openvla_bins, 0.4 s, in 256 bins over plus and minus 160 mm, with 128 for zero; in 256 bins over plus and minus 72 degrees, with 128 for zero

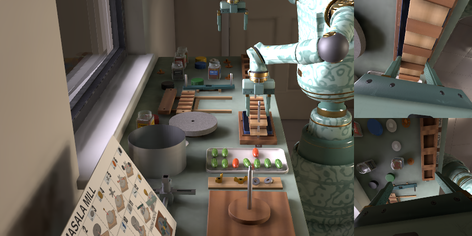R 260 -423 2261, 4 92 39, 100 -4 1, 110. L 292 -19 1746, 2 96 29, 99 1 -10, 58. Base. Camera 774, -4 -92 -40

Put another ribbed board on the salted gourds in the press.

128 128 128 128 128 128 255 128 133 130 128 128 128 110 128 128 128
